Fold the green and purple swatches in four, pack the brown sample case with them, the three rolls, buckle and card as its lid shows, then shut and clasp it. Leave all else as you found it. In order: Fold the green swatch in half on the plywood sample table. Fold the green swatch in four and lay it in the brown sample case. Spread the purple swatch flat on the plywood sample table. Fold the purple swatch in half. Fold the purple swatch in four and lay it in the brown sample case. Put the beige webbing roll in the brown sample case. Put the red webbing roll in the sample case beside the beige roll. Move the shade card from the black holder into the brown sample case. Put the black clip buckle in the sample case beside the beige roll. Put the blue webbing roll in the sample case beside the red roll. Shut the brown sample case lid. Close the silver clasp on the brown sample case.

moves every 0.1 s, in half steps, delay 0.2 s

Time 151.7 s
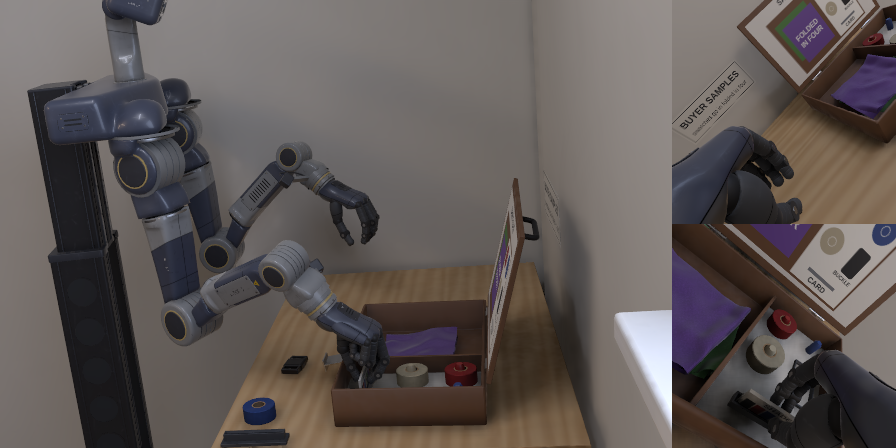C515 R498659602501600500598499481014t515532624i524560626m507560626r490542557l478541551e418641648 L501632722515599492413517546021t515471624i521435625m504436625r488435621l473433609e420640756

Rr500497504l501499504
R498486500r500498504l501499504
R498462500r500499505
R498440500r500500502
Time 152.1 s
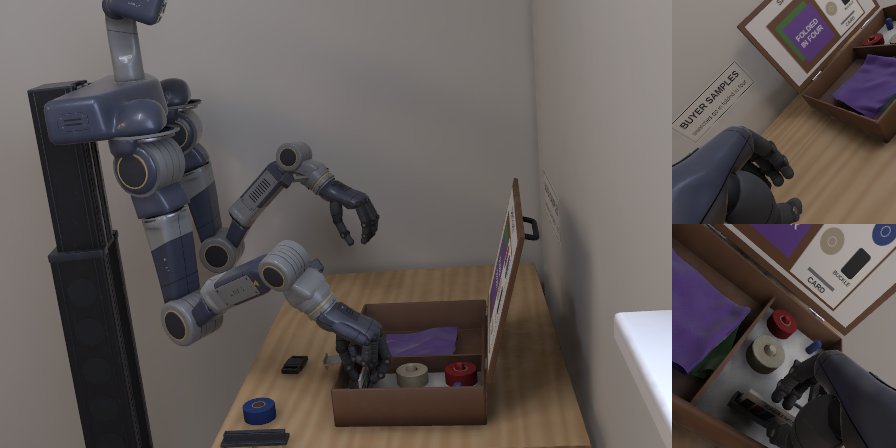C515 R498659602501600500598500481019t515530625i524563626m507564626r490540562l479539557e418641648 L501632722515599492413517546021t515471624i521435625m504436625r488435621l473433609e420640756

R498432502r500500502
R498424502
R498416502e549486468
R498432502
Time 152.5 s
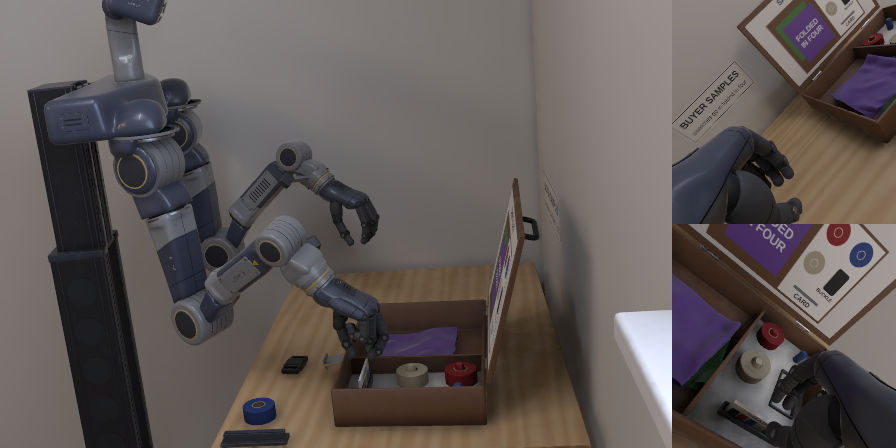C515 R498646602501600500598499481019t515530625i524563626m507564626r490540566l479539559e424640645 L501632722515599492413517546021t515471624i521435625m504436625r488435621l473433609e420640756

R498468500
hold
hold
hold
